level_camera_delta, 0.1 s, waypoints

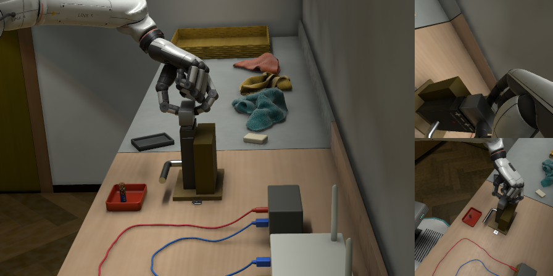R -75 539 1601, -2 88 -48, 100 -1 -6, 14, tips 24 41 154, 25 91 156, 9 64 89, -15 61 79, -31 59 72. Camera 734, -2 35 94, 100 5 0

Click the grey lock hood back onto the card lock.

R500504500500500502486t502521491i504479490m500500500r500500500l501499501
